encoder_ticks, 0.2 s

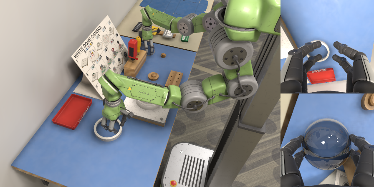R joints 27 22 24 40 148 104 -4, 536 -427 20, 0 1 -100, -57 82 1, 103, tips 18 -61 147, 18 58 146, -18 59 147, -18 -61 146. L joints 20 -26 76 62 57 -144 -68, 435 325 169, 0 0 -100, 26 97 0, 27, tips 19 22 147, 18 -22 146, -18 -21 146, -18 22 147. Torso joints 843. Base. Camera 143 904 1042, 21 -66 -72, -95 -32 2
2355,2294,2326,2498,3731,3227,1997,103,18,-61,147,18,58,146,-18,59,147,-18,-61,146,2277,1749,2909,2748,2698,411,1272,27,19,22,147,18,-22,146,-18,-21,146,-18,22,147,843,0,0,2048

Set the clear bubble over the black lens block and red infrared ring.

2357,2286,2338,2504,3725,3241,1989,87,18,-49,149,18,38,148,-18,40,148,-18,-41,148,2277,1749,2909,2748,2698,411,1272,27,19,23,146,18,-22,146,-18,-21,146,-18,21,147,843,0,0,2048
